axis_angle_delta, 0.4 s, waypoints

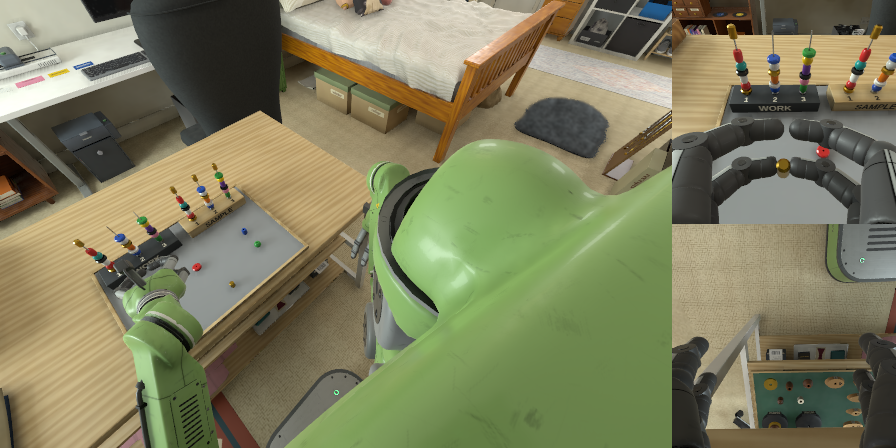R 286 -449 -5, 0 0 -100, 1 100 0, 126, tips 18 -74 147, 18 74 147, -18 74 147, -18 -74 147. L 541 21 143, 86 -5 -51, -6 -100 -1, 3, tips 18 11 129, 18 -8 129, -18 -12 130, -18 12 130. Base. Camera 81 -56 669, 40 -44 -81, -74 -68 0

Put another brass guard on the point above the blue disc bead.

right position: 0.0 0.0 0.0
left position: 12.8 0.8 5.2; rotation: -0.03 -0.02 1.00 2.3; thumb: 0.0 0.0 0.1; index: 0.0 -0.1 0.0; middle: 0.0 0.4 -0.2; ring: 0.0 -0.4 -0.2
base: 0.0 0.0 0.0
